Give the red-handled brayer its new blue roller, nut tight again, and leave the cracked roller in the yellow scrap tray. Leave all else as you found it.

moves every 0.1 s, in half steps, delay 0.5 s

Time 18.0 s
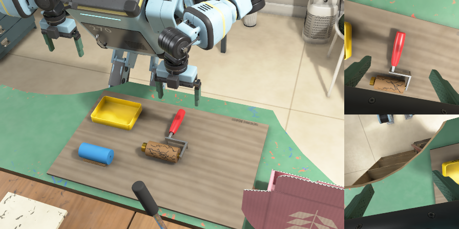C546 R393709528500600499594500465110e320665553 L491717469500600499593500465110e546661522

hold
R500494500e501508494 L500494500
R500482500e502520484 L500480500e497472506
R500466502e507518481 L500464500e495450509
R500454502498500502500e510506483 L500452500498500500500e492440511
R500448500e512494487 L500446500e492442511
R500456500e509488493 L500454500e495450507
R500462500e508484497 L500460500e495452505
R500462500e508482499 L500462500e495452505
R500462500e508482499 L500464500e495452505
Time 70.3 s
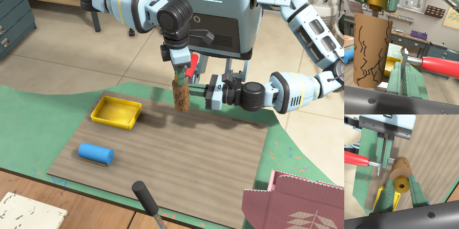C546 R494692465500600500512500401027e434645514 L493712479404500527527500596005e620715487

R480480497500532500500
R466490496500536500500
R448504493500536500500e470490516
R433516491500536502500e459500517
R425520490500536502500e455508516
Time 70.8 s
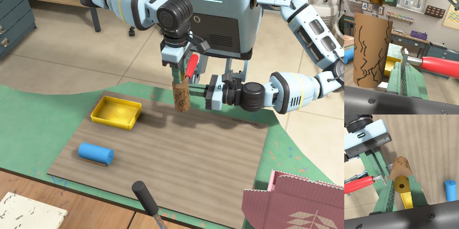C546 R494690465500600500459501409027e434643515 L493712479404500527527500596005e620715487

R425524488500536500500
R427528488500538500500
R433530489500538500500
R448544493500536500500
R466556496500536502500
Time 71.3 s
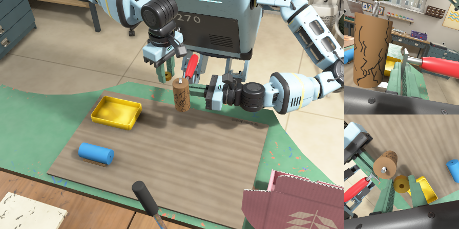C546 R482689463500600500432500427027e427641518 L493712479404500527527500596005e620715487

R482568498500536502500
R494576499500536500500
R496582499500536500500
R498582500500538500500
R498580500500538502500e501528492
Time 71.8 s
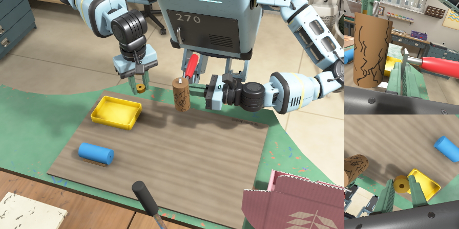C546 R464698460501600500410501456027e416645522 L493712479404500527527500596005e620715487

R498580500500536502500e501528494
R498578500498534500500e501532492
R498576500500530500500
R498566500500522500500
R500556502500516500500
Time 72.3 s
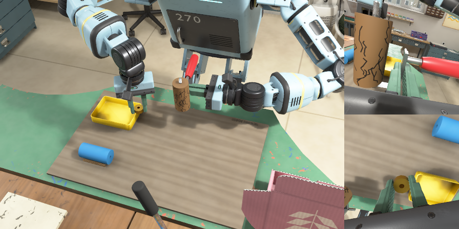C546 R461719460500600500400500490027e414654521 L493712479404500527527500596005e620715487

R500536500
R500520500
R500508500
hold
hold
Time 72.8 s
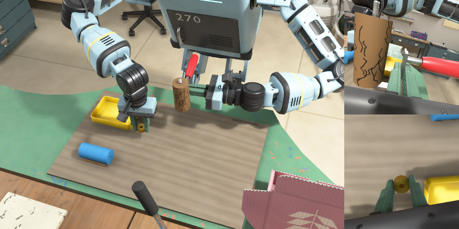C546 R461740460500600500402500520027e415663518 L493712479404500527527500596005e620715487

R500500500
R500504500
R500508500
R500510500
R500512502
R500512502
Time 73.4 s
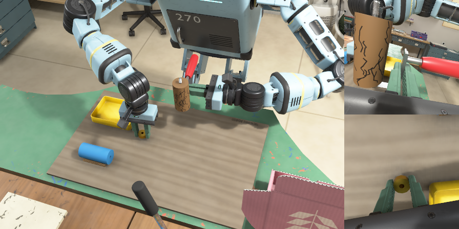C546 R461746460500600500403500523027e415666518 L493712479404500527527500596005e620715487

R500510500
R500500500
hold
hold
hold
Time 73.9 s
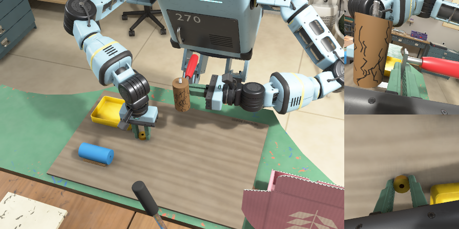C546 R461748460500600500403500523027e415668517 L493712479404500527527500596005e620715487

hold
hold
R500500500500502500517
hold
hold
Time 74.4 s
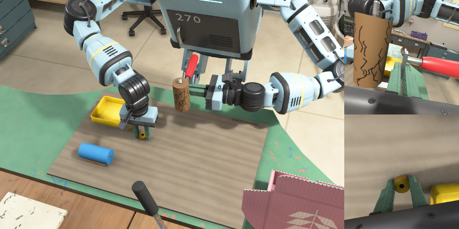C546 R461748460500600500403500523027e416668517 L493712479404500527527500596005e620715487

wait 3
R500490502
R500480502
R504470503503504496500
R507466505505508491517
R509466507508514485500
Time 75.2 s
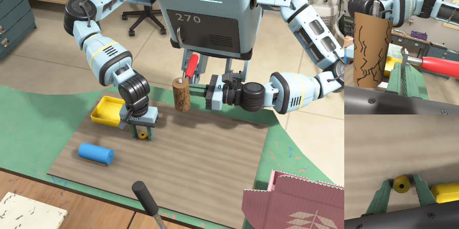C546 R461748459500600500403500524044e416668517 L493712479404500527527500596005e620715487

R511470511511520479500
R512474514513522478500
R515476512513522476500
R515476512513522476500
R515476512515524476500
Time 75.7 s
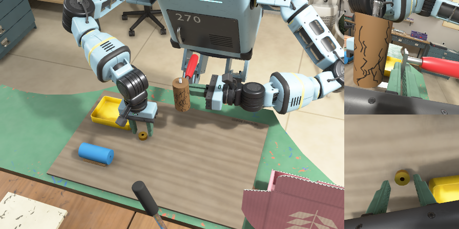C546 R461742460503600502404503527050e414665518 L493712479404500527527500596005e620715487

R515474512515524476500
R515474512513522476500
R515474512513522476500
R515474510513524476500
R515474510513524476500
